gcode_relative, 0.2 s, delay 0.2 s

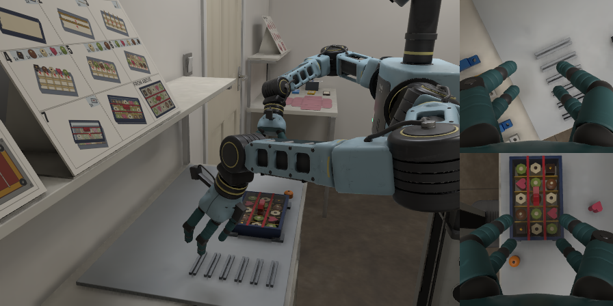R 396 -95 976, 1 54 -84, 100 -1 0, 55, tips 19 -36 131, 19 35 131, -19 35 131, -19 -36 131. L 461 311 943, 38 -18 -91, -42 -91 1, 48, tips 19 32 131, 19 -32 131, -19 -32 131, -19 32 131. Base. Camera 250 999 1364, 22 -92 -32, -97 -23 1

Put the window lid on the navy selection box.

T1 G91 G1 X0.2 Y-1.6 Z-0.4 A0.0 B0.0 C0.0 S54.6
T2 G91 G1 X0.0 Y0.0 Z0.0 A0.0 B0.0 C0.0 S48.3
